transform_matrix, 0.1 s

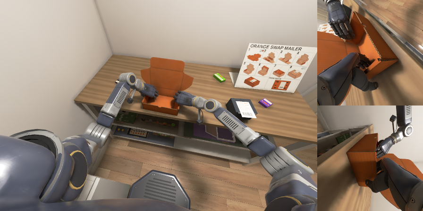R 603 -23 48, 72 20 -66, -11 98 18, 12, tips 15 35 123, 20 63 125, 4 60 126, -13 57 122, -27 58 109. L 605 189 26, 42 19 -89, -9 98 16, 61, tips 14 -9 125, 21 -85 125, 4 -84 125, -12 -85 122, -28 -87 109. Base. Head 12 53. Camera 102 15 615, 59 12 -80, 20 -98 0
right matrix: -0.682 -0.113 0.722 0.603 0.052 0.978 0.202 -0.023 -0.729 0.176 -0.661 0.048; gripper: 0.012; thumb: 0.015 0.035 0.123; index: 0.020 0.063 0.125; middle: 0.004 0.060 0.126; ring: -0.013 0.057 0.122; little: -0.027 0.058 0.109
left matrix: -0.901 -0.094 0.423 0.605 -0.015 0.982 0.187 0.189 -0.433 0.162 -0.887 0.026; gripper: 0.061; thumb: 0.014 -0.009 0.125; index: 0.021 -0.085 0.125; middle: 0.004 -0.084 0.125; ring: -0.012 -0.085 0.122; little: -0.028 -0.087 0.109
base: 0.000 0.000 0.000
head: 0.202 0.921

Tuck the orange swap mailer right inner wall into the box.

right matrix: -0.693 -0.026 0.721 0.605 0.052 0.995 0.086 -0.023 -0.719 0.097 -0.688 0.032; gripper: 0.001; thumb: 0.018 0.048 0.119; index: 0.020 0.056 0.123; middle: 0.004 0.051 0.122; ring: -0.012 0.053 0.120
left matrix: -0.905 -0.089 0.416 0.604 -0.007 0.981 0.195 0.189 -0.425 0.173 -0.888 0.020; thumb: 0.015 -0.009 0.125; index: 0.022 -0.087 0.125; middle: 0.004 -0.084 0.126
